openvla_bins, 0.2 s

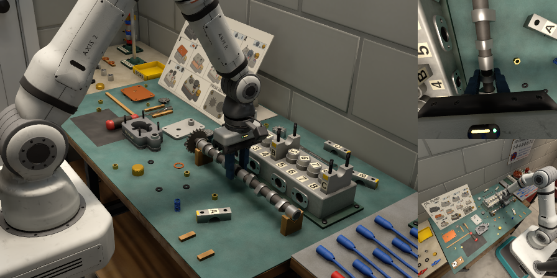R 66 78 1232, -2 88 48, -82 26 -51, 28. Base. Camera 709, 1 -88 -48

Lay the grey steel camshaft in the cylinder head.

133 108 120 128 128 128 41 128 128 128
